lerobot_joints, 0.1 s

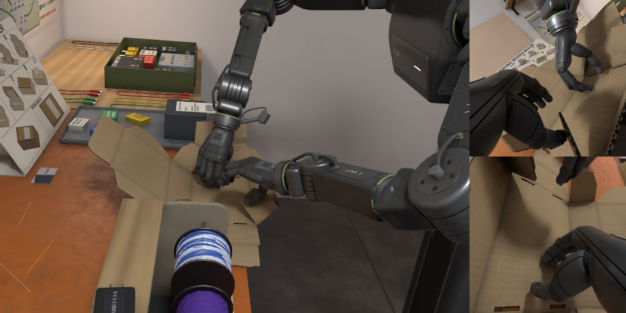R joints 88 25 -132 94 70 -22 21, 466 -68 20, -8 -16 -98, 46 87 -18, 30, tips 13 18 105, 17 60 106, 4 61 106, -10 62 102, -23 63 92. L joints 37 51 -86 116 -36 -30 89, 433 61 63, 41 -34 -85, -65 54 -53, 42, tips 12 -13 104, 18 -67 105, 3 -68 105, -11 -68 102, -23 -70 92. Torso joints 743. Base. Camera 535 981 563, -8 -90 -42, -99 5 9
{"right_j1.pos": 87.5, "right_j2.pos": 25.4, "right_j3.pos": -132.1, "right_j4.pos": 94.2, "right_j5.pos": 70.5, "right_j6.pos": -21.5, "right_j7.pos": 20.8, "right_grip.pos": 37, "right_thumb_x.pos": 12.9, "right_thumb_y.pos": 18.1, "right_thumb_z.pos": 104.6, "right_index_x.pos": 17.5, "right_index_y.pos": 60.3, "right_index_z.pos": 106.4, "right_middle_x.pos": 3.7, "right_middle_y.pos": 61.5, "right_middle_z.pos": 106.0, "right_ring_x.pos": -10.5, "right_ring_y.pos": 61.8, "right_ring_z.pos": 102.0, "right_little_x.pos": -23.1, "right_little_y.pos": 63.3, "right_little_z.pos": 91.8, "left_j1.pos": 36.9, "left_j2.pos": 51.3, "left_j3.pos": -86.2, "left_j4.pos": 115.5, "left_j5.pos": -36.2, "left_j6.pos": -29.8, "left_j7.pos": 89.3, "left_grip.pos": 52, "left_thumb_x.pos": 12.3, "left_thumb_y.pos": -12.6, "left_thumb_z.pos": 104.3, "left_index_x.pos": 17.6, "left_index_y.pos": -67.5, "left_index_z.pos": 105.2, "left_middle_x.pos": 3.0, "left_middle_y.pos": -67.5, "left_middle_z.pos": 105.1, "left_ring_x.pos": -10.5, "left_ring_y.pos": -68.0, "left_ring_z.pos": 102.0, "left_little_x.pos": -23.2, "left_little_y.pos": -69.8, "left_little_z.pos": 92.0, "t1.pos": 742.8, "forward.pos": 0.0, "left.pos": 0.0, "turn_left.pos": 0.0}

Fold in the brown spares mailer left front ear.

{"right_j1.pos": 86.7, "right_j2.pos": 24.5, "right_j3.pos": -132.6, "right_j4.pos": 92.9, "right_j5.pos": 71.0, "right_j6.pos": -21.8, "right_j7.pos": 20.4, "right_grip.pos": 49, "right_thumb_x.pos": 13.0, "right_thumb_y.pos": 17.9, "right_thumb_z.pos": 104.6, "right_index_x.pos": 18.8, "right_index_y.pos": 79.0, "right_index_z.pos": 106.6, "right_middle_x.pos": 3.8, "right_middle_y.pos": 61.1, "right_middle_z.pos": 105.7, "right_ring_x.pos": -10.5, "right_ring_y.pos": 61.9, "right_ring_z.pos": 101.9, "right_little_x.pos": -23.2, "right_little_y.pos": 63.3, "right_little_z.pos": 91.8, "left_j1.pos": 37.1, "left_j2.pos": 51.2, "left_j3.pos": -86.2, "left_j4.pos": 115.4, "left_j5.pos": -35.9, "left_j6.pos": -29.6, "left_j7.pos": 89.3, "left_grip.pos": 53, "left_thumb_x.pos": 13.9, "left_thumb_y.pos": -12.7, "left_thumb_z.pos": 104.3, "left_index_x.pos": 17.9, "left_index_y.pos": -67.9, "left_index_z.pos": 105.3, "left_middle_x.pos": 3.0, "left_middle_y.pos": -67.6, "left_middle_z.pos": 105.1, "left_ring_x.pos": -10.5, "left_ring_y.pos": -67.8, "left_ring_z.pos": 102.0, "left_little_x.pos": -23.1, "left_little_y.pos": -69.7, "left_little_z.pos": 92.0, "t1.pos": 741.9, "forward.pos": 0.0, "left.pos": -0.1, "turn_left.pos": 0.0}
